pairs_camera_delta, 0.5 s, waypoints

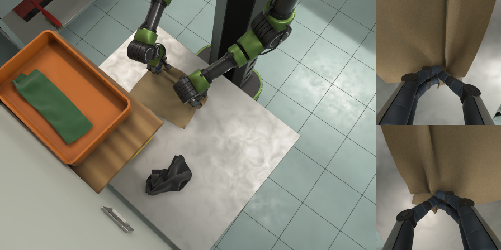R -130 -245 1427, -2 32 95, -66 71 -25, 0, tips 0 -8 145, 12 3 147, -12 4 146. L 37 -104 1385, -2 31 95, 66 -71 24, 0, tips 0 8 145, 12 -3 147, -12 -4 147. Base. Camera 2141, 0 -28 -96

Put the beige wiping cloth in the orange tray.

R: position x=-20 y=-34 z=-183 rotation rx=-23.7 ry=-20.0 rz=+5.9 thumb thumb_x=+0 thumb_y=+25 thumb_z=-14 index index_x=+0 index_y=-21 index_z=-11 middle middle_x=+0 middle_y=-19 middle_z=-10 | L: position x=-18 y=-33 z=-184 rotation rx=-23.8 ry=-20.0 rz=+5.6 thumb thumb_x=+0 thumb_y=-25 thumb_z=-14 index index_x=+0 index_y=+20 index_z=-11 middle middle_x=+0 middle_y=+20 middle_z=-10 | base forward=+0 left=+0 turn_left=+0.0
